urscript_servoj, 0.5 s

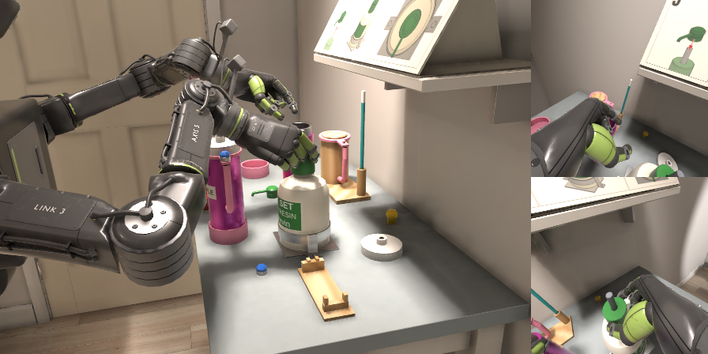R joints 80 26 -63 106 29 -97 127, 598 -67 187, 57 47 -67, 64 -77 0, 26, tips 15 19 124, 14 74 125, 6 45 63, -10 42 56, -22 42 51. L joints 104 30 -82 101 50 -82 132, 602 53 247, 52 -53 -67, -72 -69 -1, 24, tips 15 -20 124, 15 -75 125, 6 -43 74, -10 -40 66, -21 -39 60. Torso joints 235. Base. Camera 382 -857 446, 17 92 -34, 98 -20 -5
servoj([1.3914, 0.4545, -1.1008, 1.8449, 0.5117, -1.6865, 2.2181]) # right
rq_move(187) # right
set_thumb([0.015, 0.019, 0.124]) # right
set_index([0.014, 0.074, 0.125]) # right
set_middle([0.006, 0.045, 0.063]) # right
set_ring([-0.010, 0.042, 0.056]) # right
set_little([-0.022, 0.042, 0.051]) # right
servoj([1.8095, 0.5211, -1.4383, 1.7597, 0.8697, -1.4308, 2.2985]) # left
rq_move(191) # left
set_thumb([0.015, -0.020, 0.124]) # left
set_index([0.015, -0.075, 0.125]) # left
set_middle([0.006, -0.043, 0.074]) # left
set_ring([-0.010, -0.040, 0.066]) # left
set_little([-0.021, -0.039, 0.060]) # left
set_torso([0.235])
set_base([0.000, 0.000, 0.0000])

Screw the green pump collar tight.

servoj([1.3376, 0.6441, -0.9999, 1.7478, 0.9393, -1.1575, 1.6229]) # right
rq_move(153) # right
set_thumb([0.015, 0.010, 0.124]) # right
set_index([0.015, 0.083, 0.125]) # right
set_middle([0.006, 0.044, 0.068]) # right
set_ring([-0.010, 0.041, 0.059]) # right
set_little([-0.021, 0.041, 0.054]) # right
set_index([0.015, -0.074, 0.125]) # left
set_little([-0.020, -0.039, 0.059]) # left
set_base([0.000, 0.000, -0.0004])
